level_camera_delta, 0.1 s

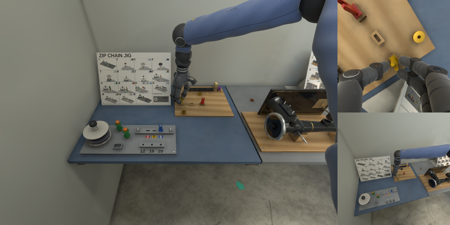R 68 545 706, 0 100 1, -66 0 -75, 16, tips 0 -20 177, 15 19 178, -15 18 178. Base. Head -5 43. Camera 596, 0 68 73, 100 0 0

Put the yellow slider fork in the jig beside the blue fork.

R500500500500500500498t500503500i500498500m500499500 B500500500 E500501
